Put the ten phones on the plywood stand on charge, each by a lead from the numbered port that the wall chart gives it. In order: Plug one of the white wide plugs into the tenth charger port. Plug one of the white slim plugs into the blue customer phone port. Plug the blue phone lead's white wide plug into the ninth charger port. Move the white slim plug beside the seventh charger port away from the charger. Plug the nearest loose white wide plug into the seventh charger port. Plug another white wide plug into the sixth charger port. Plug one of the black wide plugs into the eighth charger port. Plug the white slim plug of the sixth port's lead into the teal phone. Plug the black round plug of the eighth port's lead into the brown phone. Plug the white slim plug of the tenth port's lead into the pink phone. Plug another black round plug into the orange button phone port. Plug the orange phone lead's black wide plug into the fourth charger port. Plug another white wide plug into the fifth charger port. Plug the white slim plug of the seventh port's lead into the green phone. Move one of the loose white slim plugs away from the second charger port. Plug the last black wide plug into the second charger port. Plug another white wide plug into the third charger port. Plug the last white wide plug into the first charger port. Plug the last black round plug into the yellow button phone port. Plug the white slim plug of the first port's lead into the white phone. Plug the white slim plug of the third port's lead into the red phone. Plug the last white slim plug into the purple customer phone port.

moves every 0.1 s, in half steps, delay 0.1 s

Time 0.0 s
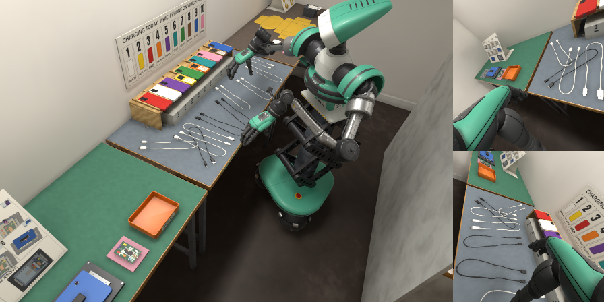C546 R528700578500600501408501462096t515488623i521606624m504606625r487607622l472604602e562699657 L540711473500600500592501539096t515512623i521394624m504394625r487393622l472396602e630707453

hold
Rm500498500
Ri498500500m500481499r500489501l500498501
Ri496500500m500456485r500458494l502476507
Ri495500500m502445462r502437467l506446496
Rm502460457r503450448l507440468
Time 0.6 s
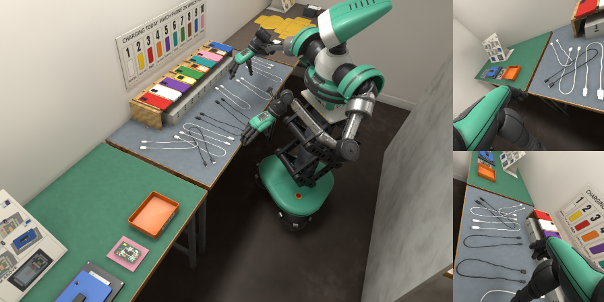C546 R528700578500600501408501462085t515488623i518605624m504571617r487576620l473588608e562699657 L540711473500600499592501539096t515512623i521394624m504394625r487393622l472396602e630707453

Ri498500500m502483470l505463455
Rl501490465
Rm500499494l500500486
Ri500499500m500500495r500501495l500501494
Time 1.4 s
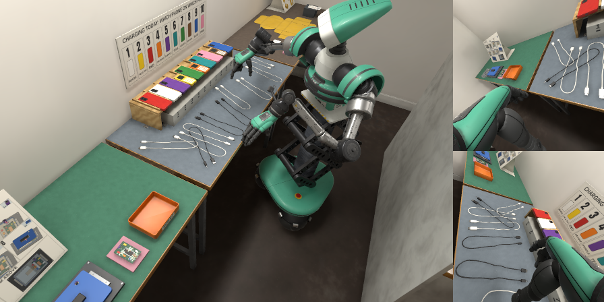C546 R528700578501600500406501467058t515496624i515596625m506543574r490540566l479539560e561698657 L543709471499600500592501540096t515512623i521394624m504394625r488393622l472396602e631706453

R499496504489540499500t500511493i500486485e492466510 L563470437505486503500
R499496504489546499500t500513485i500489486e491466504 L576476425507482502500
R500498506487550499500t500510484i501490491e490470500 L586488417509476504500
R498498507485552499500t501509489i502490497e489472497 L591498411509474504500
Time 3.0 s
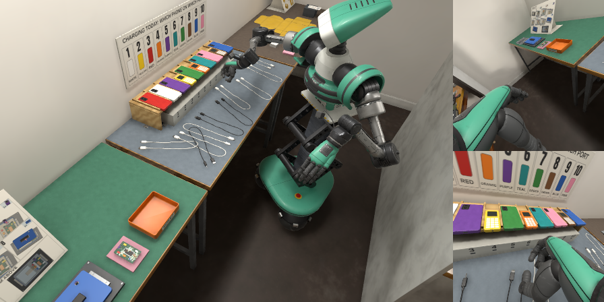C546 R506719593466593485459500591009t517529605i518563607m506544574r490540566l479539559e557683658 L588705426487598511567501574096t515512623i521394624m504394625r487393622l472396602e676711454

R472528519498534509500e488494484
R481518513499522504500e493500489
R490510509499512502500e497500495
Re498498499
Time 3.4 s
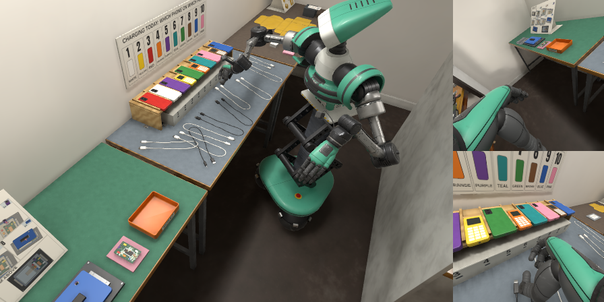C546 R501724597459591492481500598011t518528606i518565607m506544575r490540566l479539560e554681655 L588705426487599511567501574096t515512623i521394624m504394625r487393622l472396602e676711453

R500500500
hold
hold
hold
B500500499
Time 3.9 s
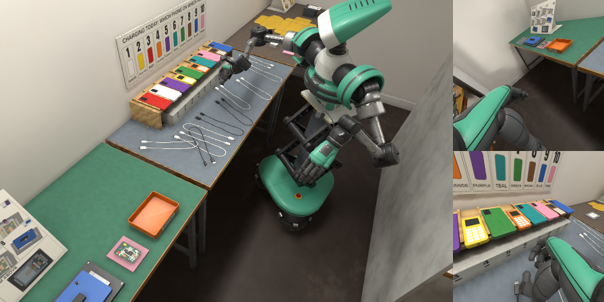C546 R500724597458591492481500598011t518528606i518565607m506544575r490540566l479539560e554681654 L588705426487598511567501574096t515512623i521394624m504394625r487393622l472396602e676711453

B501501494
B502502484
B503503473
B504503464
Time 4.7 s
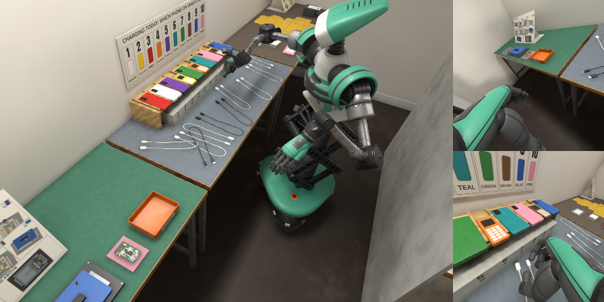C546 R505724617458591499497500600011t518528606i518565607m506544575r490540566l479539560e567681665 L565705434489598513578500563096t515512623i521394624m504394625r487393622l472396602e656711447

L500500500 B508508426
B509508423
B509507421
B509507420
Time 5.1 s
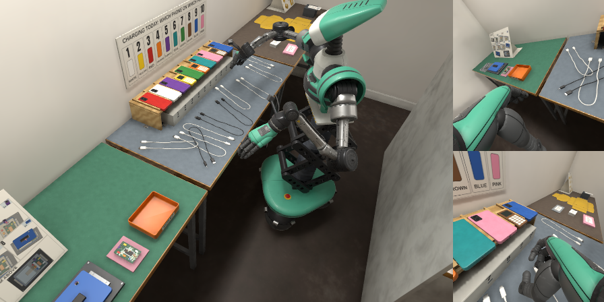C546 R519724645459591509522500598011t518528606i518565607m506544575r490540566l479539560e588681676 L532706454492598516591500542096t515512623i521394624m504394625r487393622l472396602e628711444

B508507421
B508508423
B508507427
B507507433
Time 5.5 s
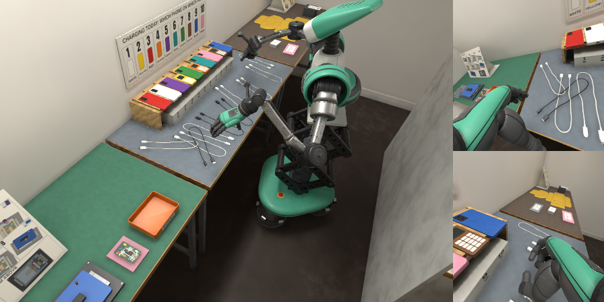C546 R539724669462591518544500590011t518528606i518565607m506544575r490540566l479539560e613681683 L507705480496599517598500519096t515512623i521394624m504394625r487393622l472396602e597711448

B506506440
B506505447
B505504456
B503503466
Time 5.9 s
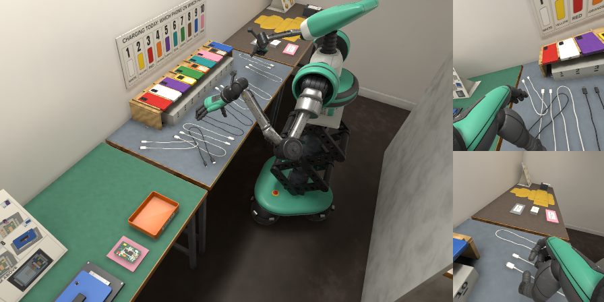C546 R556724683466591525559500581011t518528606i518565607m506544575r490540566l479539560e633681684 L492705502499599517600500502096t515512623i521394624m504394625r488393622l472396602e574711456

B502502477
B502502488
hold
hold
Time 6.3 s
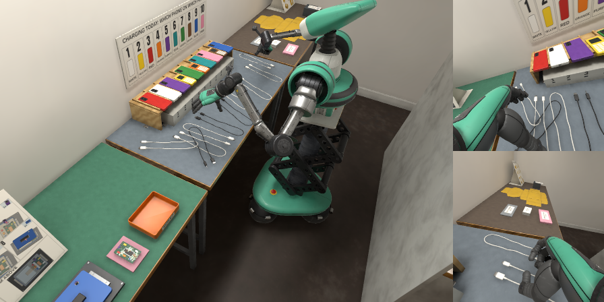C546 R563724687467591527563500577011t518528606i518565607m506544575r490540566l479539560e641681683 L488705510500599517600501496096t515512623i521394624m504394625r487393622l472396602e565711460

hold
hold
R491512504
R478528510
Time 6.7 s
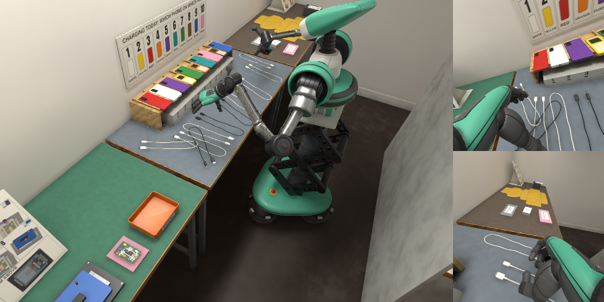C546 R563724687467591527563500577011t518528606i518565607m506544575r490540566l479539560e641681683 L488705510500598517600501496096t515512623i521394624m504394625r487393622l472396602e565711460

R459556516500498500500
R446582524
R442592525
R448586523e454528482
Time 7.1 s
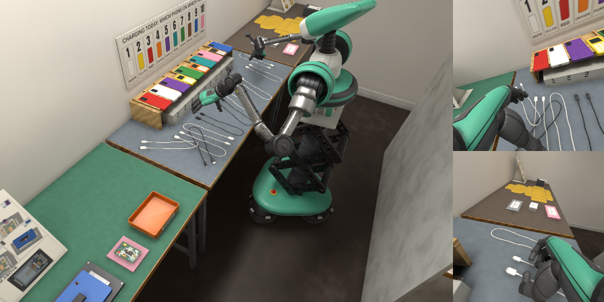C546 R555736690467591526563500578011t518528606i518565607m506544575r490540566l479539560e634686681 L488706510500598517600501496096t515512623i521394624m504394625r487393622l472396602e565711460

R461562516
R476534510
R491514504
hold
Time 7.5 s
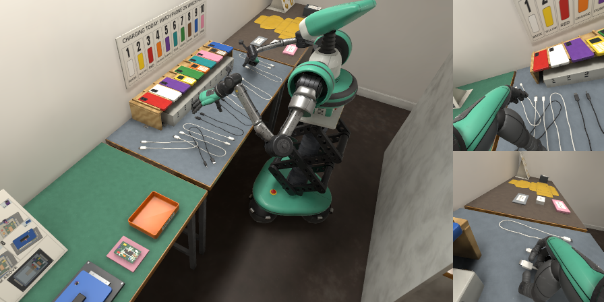C546 R546750695467591527563500578011t518528606i518565607m506544575r490540566l479539560e626690678 L488706510500598517600500496096t515512623i521394624m504394625r487393622l472396602e565711460

hold
R500500500
hold
R502502501501498498500
R508506506505498495500
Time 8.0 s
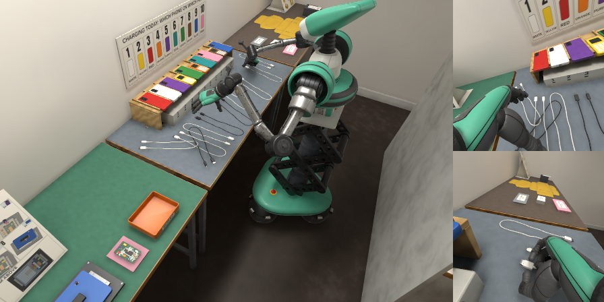C546 R546750695467591527563500578011t518528606i518565607m506544575r490540566l479539560e626691678 L488705510500598517600501496096t515512623i521394624m504394625r487393622l472396602e565711460

R513514509509500494500
R516520513511500493500
R513524511509500494500
R508524508505500495500
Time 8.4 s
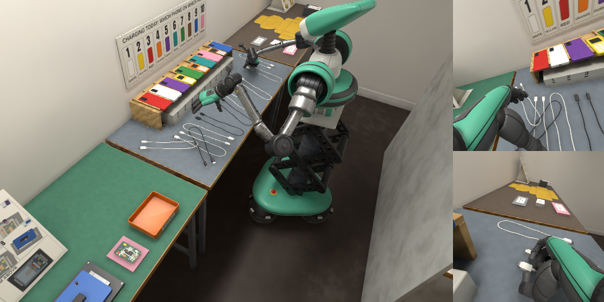C546 R548753697471590531562493578011t518528606i518565607m506544575r490540566l479539560e626692677 L488706510500598517600501496096t515512623i521394624m504394625r487393622l472396602e565711460

R502520501
R500514500502500500500
R497510495500500502500
R493506489497500503500
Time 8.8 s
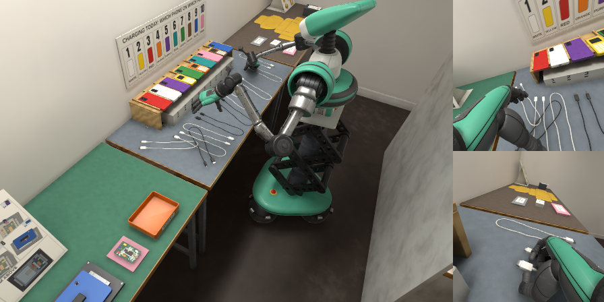C546 R549757698473590534562490578011t517529606i518565607m506544575r490540566l479539560e626694677 L488706510500598517600501496096t515512623i521394624m504394625r487393622l472396602e565711460

R490506486491500506500
R490506486488500509500t499497501
R491506490489500507500t499496502
R497506495493500504500
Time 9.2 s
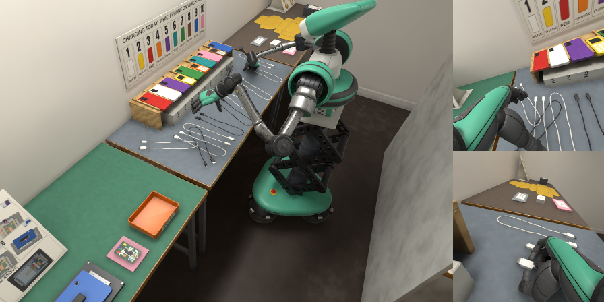C546 R547758695469590529562496578009t518531605i518565607m506544575r490540566l479539560e626694677 L488706510500598517600501496096t515512623i521394624m504394625r487393622l472396602e565711460

R499508496t498496503
Rt498496502i499500501
hold
Rt498495502
hold
R500506500500496500500t499502501i500495501
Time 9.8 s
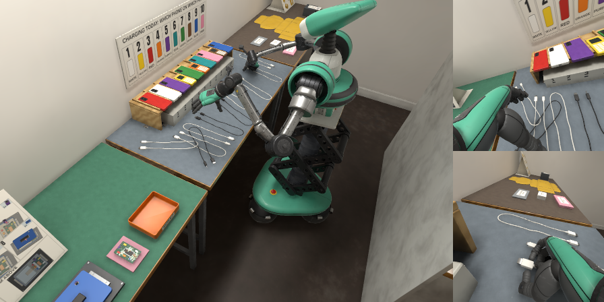C546 R547758695467590527563500578011t518529606i517566607m506544575r490540566l479539560e627694677 L488706510500598517600501496096t515512623i521394624m504394625r487393622l472396602e565711460

R502500501500490500500t500503500
R505498503500488498500t500503500
Rt500503500i501494500
R500500502t500503500i501494499e500492502
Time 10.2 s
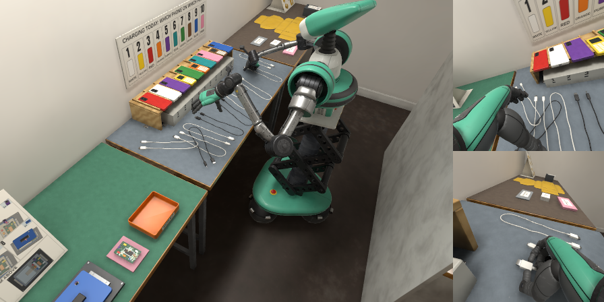C546 R547758695466591525558499582006t517531606i518562608m506543575r490540566l479539560e629693678 L488706510500598517600500496096t515512623i521394624m504394625r487393622l472396602e565711460

R500502500t500501500i500497499
R500506500t501504497i501494496m500500498r500500499l500500499
R500510500t501511494i502489493m500500497r500500497l501500497
R500506500t502516491i503484490m500500497
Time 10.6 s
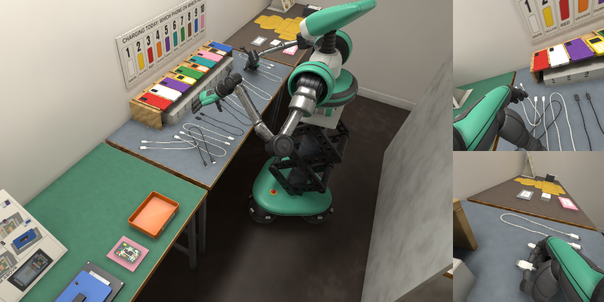C546 R547758695466591525558499582004t518532606i518559608m506543573r490540565l478539559e629693678 L488705510500598517600501496096t515512623i521394624m504394625r487393622l472396602e565711460

R500496500498500500500m500500497r500500497l501501497
R498482499t501517491i503483490m500500497r500500497l501500497
R495466497t501515492i502484491m500500497l500500498
R489458488500498500500t500510495i500488494m500500497r500500497l500500498
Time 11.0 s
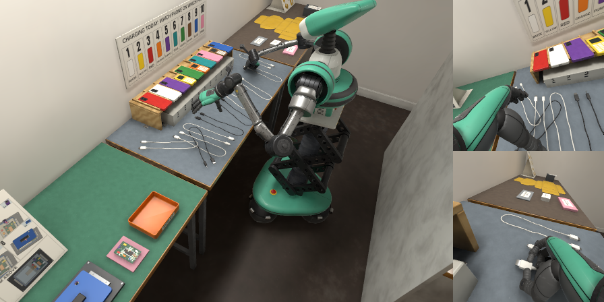C546 R547756695466591524558500582003t518533606i520559608m506544569r490540561l479539555e629692678 L488706510500598517600500496096t515512623i521394624m504394625r487393622l472396602e565711460

R477454475500494500500t500507496i501491495m500500497l500500498
R459460459500490500500m500500497r500501497l500501498
R441476447500486500500t500507496i502491495m500500497l500501498e451496483
R436492448500486500500m500500497r500501498e443500479
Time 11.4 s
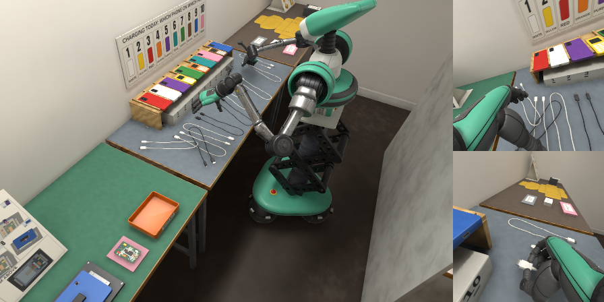C546 R541747688464591522553500585004t518533606i518559608m506544566r490541558l479540553e626690678 L488705510500598517600501496096t515512623i521394624m504394625r487393622l472396602e565711460

R440502459502488500500e449504476
R455510476500492500500m500501499r499501499l500501499e462506479
R471508491500496502500
R485506499t501509495i502489494r500501499
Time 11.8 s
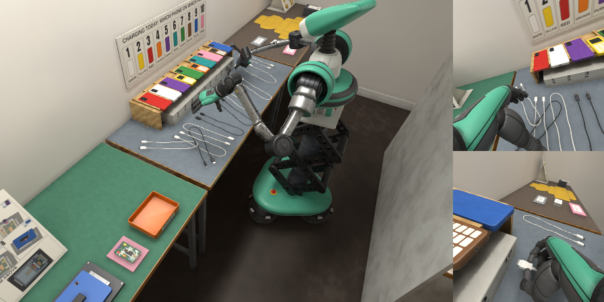C546 R529748681463591519546500589004t518533606i518559609m506544563r490542557l478541551e615691673 L488705510500598517600501496096t515512623i521394624m504394625r487393622l472396602e565711460

Rt500507496i501491495r500501499
hold
hold
Ri502491495r500501500
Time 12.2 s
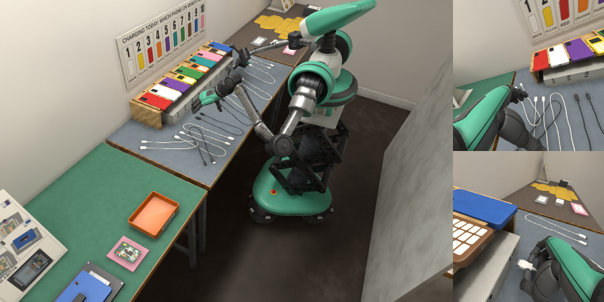C546 R528748681463591520546500589004t518533606i518559608m506545563r490542556l478542551e614691672 L488706510500598517600500496096t515512623i521394624m504394625r487393622l472396602e565711460

hold
hold
hold
R499500502498502492500
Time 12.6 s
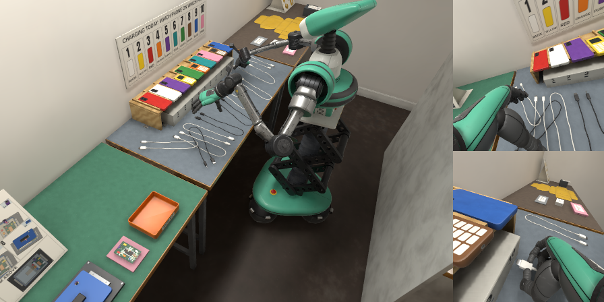C546 R528748681462591520546500589004t518533606i518559609m506545563r490543556l478542551e614691672 L488706510500598517600500496096t515512623i521394624m504394625r487393622l472396602e565711460

R495500503499504486500
R490500502
R488500503
R491500504
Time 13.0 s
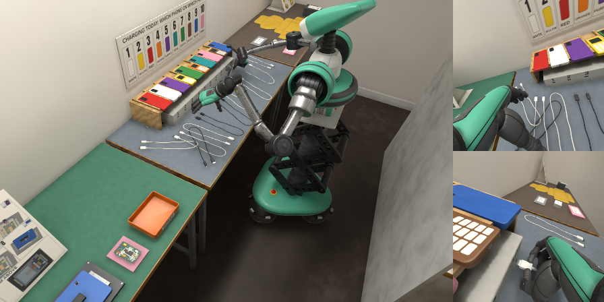C546 R526749682469593520548498588004t518533606i519559609m506545563r490543556l478542551e610691670 L488706510500598517600500496096t515512623i521394624m504394625r487393622l472396602e565711460

R495500503
R497502503
R497502503
R497500503500502500500
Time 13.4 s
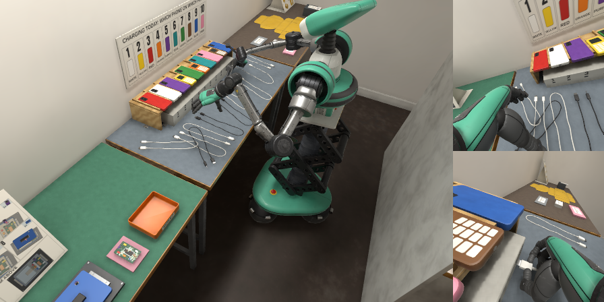C546 R525749683468593520548498588004t518533606i518559609m506545563r490543556l478542551e609691669 L488705510500598517600501496096t515512623i521394624m504394625r487393622l472396602e565711460

R494498501500506500500t501508496i502490494
R492498502500510500500t501509495i502488493
R490498502500510500500t502511494i502487492
R492500502500506500500t503513493i503485491
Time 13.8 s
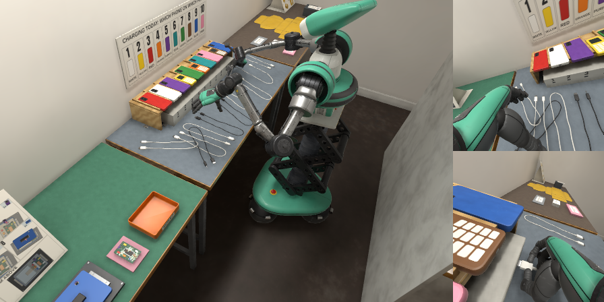C546 R525749683470593521552498585004t516533606i518560609m506545563r490543556l478542551e608692668 L488705510500598517600501496096t515512623i521394624m504394625r487393622l472396602e565711460

Rt504515492i504483490
Rt504516491i504482488
hold
hold
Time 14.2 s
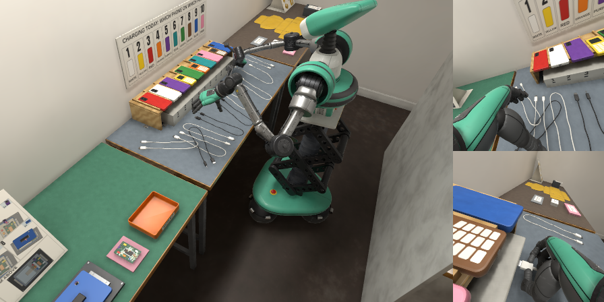C546 R524749683470593522553497585004t516533606i518560609m506545563r490543556l478542551e606692667 L488705510500598517600501496096t515512623i521394624m504394625r487393622l472396602e565711460

R493498504497502495500
R489496505496502493500
R490498502506502509500
R490502502514502523500
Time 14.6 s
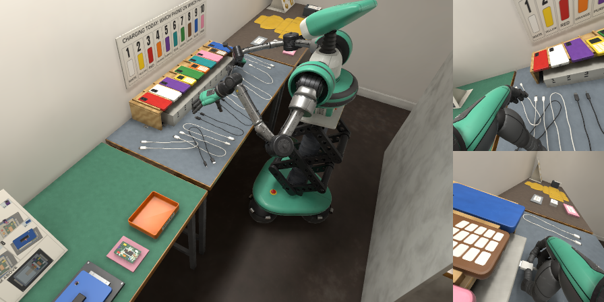C546 R524749683473594521554497584004t516533606i518560609m506545563r490543556l478542551e605691666 L488705510500598517600501496096t515512623i521394624m504394625r487393622l472396602e565711460

R491502504505500511500
R487496507496500493500
R487498505503500505500e496494499
R489502505515500527500e515502511
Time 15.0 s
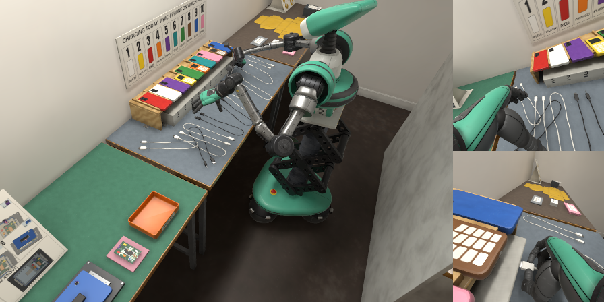C546 R523749683468591524555497583004t515533606i518560609m506545563r490543556l478542551e606692666 L488705510500598517600501496096t515512623i521394624m504394625r487393622l472396602e565711460

R489502505
R491498504503500503500
R490496502499500496500
hold
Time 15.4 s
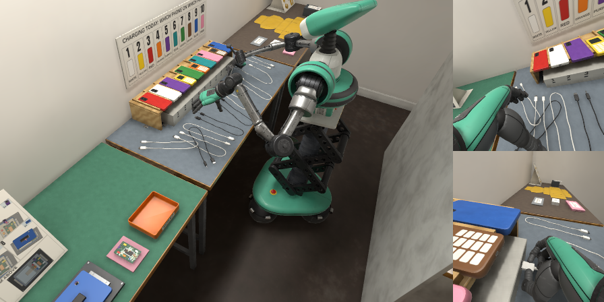C546 R522749684459586530555497583004t515533606i518560609m506545563r490543556l478542551e608693668 L488705510500598517600501496096t515512623i521394624m504394625r487393622l472396602e565711460

hold
R495498503t505512494i503486491
R497498503t502504498i501495497
R499500502t500499500i500501500
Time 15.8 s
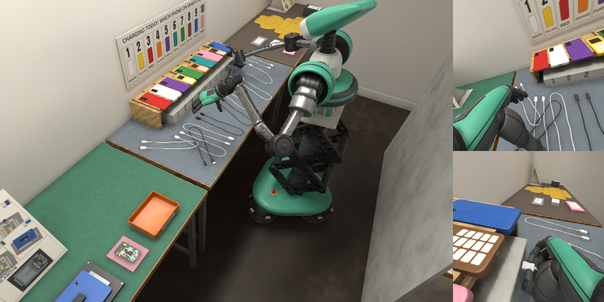C546 R522749684459586530555497583004t515533606i518560609m506545563r490543556l478542551e607693667 L488705510500598517600501496096t515512623i521394624m504394625r487393622l472396602e565711460

R502500500t500498500
Rt500497501i500502500
R504498499t500497501i500502500
R506494499t500496501i499506500m500500502r500499501l500499501
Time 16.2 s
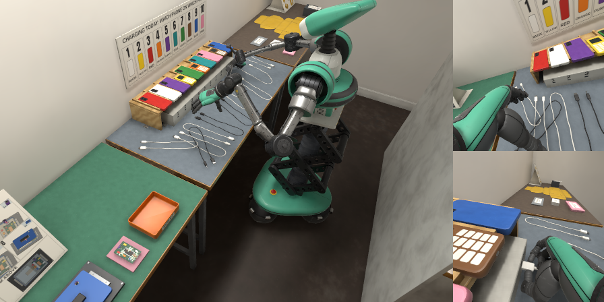C546 R522749684459586530555497583006t515531606i518561609m506545563r490543556l478542551e608693668 L488706510500598517600500496096t515512623i521394624m504394625r487393622l472396602e565711460

R506488499t501498500i499504500m500499506r500500503l501498503
R508484498500494500500t502499499i500502499m500498507r500499504l501498505
R512482497500488498500i500500499m500499507r500499503
R516482500500478498500t501500500m500500505r500497504
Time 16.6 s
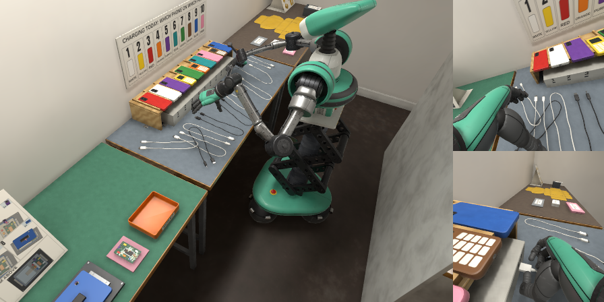C546 R524746683459586528553497585011t516528606i518566608m506543570r490542560l479539555e609692669 L488706510500598517600500496096t515512623i521394624m504394625r487393622l472396602e565711460

R519484503500466500500r500498504l500500502
R522490507498454500500m500501502r500498503
R523496509498446499500r500500502l500500502e580476540
R523498509500442498500r500500502e583474535
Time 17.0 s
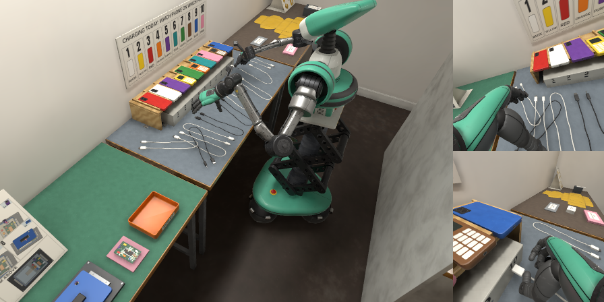C546 R528744684453587515527498596011t517528606i517566608m506544574r490539564l479539557e621689676 L488706510500598517600500496096t515512623i521394624m504394625r487393622l472396602e565711460

R521496509500440498500l500500502e585476528
R521496509500440498500e583478520
R521496509500440498500r500501501e576478514
R523498509498440499500e570478509
